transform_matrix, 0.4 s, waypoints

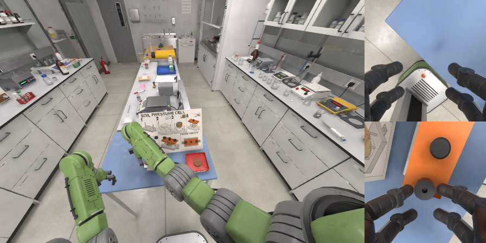R 523 173 96, 0 0 -100, -94 -35 0, 29, tips 18 -22 146, 18 23 146, -18 18 145, -18 -19 146. L 399 368 75, 0 0 -100, 70 -71 0, 57, tips 18 36 146, 18 -37 146, -18 -36 146, -18 36 146. Base. Camera 116 -8 765, 73 -9 -68, -12 -99 0
right matrix: 0.349 -0.937 0.003 0.523 -0.937 -0.349 -0.002 0.173 0.003 -0.002 -1.000 0.096; gripper: 0.029; thumb: 0.018 -0.022 0.146; index: 0.018 0.023 0.146; middle: -0.018 0.018 0.145; ring: -0.018 -0.019 0.146
left matrix: 0.711 0.703 -0.004 0.399 0.703 -0.711 -0.004 0.368 -0.005 0.000 -1.000 0.075; gripper: 0.057; thumb: 0.018 0.036 0.146; index: 0.018 -0.037 0.146; middle: -0.018 -0.036 0.146; ring: -0.018 0.036 0.146
base: 0.000 0.000 0.000

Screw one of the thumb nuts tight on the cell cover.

right matrix: 0.966 -0.259 0.003 0.512 -0.259 -0.966 0.001 0.160 0.003 -0.001 -1.000 0.095; gripper: 0.025; thumb: 0.018 -0.019 0.147; index: 0.018 0.020 0.147; middle: -0.018 0.019 0.147; ring: -0.018 -0.020 0.146
left matrix: 0.711 0.703 -0.003 0.399 0.703 -0.711 -0.002 0.368 -0.003 0.000 -1.000 0.074; middle: -0.018 -0.037 0.146; ring: -0.018 0.037 0.146
